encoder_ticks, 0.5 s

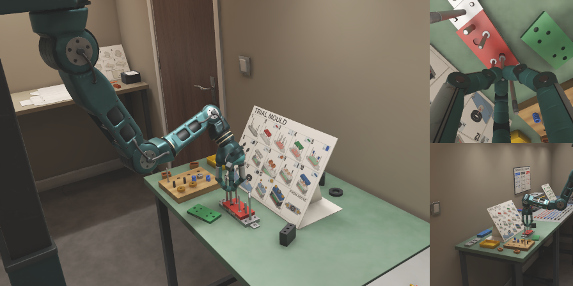R joints -8 17 88 -38 -93 -111, 497 -7 95, -1 1 -100, -39 92 1, 1, tips 0 -7 151, 9 5 152, -8 4 152. Torso joints 831. Base. Camera -147 -954 746, 49 78 -39, 83 -55 -7
1953,2244,3054,1613,984,783,1,0,-7,151,9,5,152,-8,4,152,831,0,0,2048

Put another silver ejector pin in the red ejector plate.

1955,2241,3041,1614,998,792,0,0,1,147,-6,-2,143,6,-1,144,831,0,0,2048
